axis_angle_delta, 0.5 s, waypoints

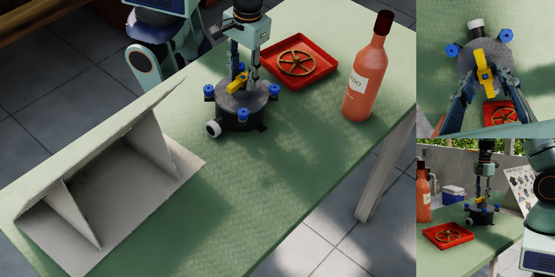R 338 -331 134, 0 -1 -100, -92 39 0, 44. Camera 590 -1219 992, -23 60 -77, 93 36 0

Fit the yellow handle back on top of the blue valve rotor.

position: -0.1 0.1 3.9; gripper: 8.0
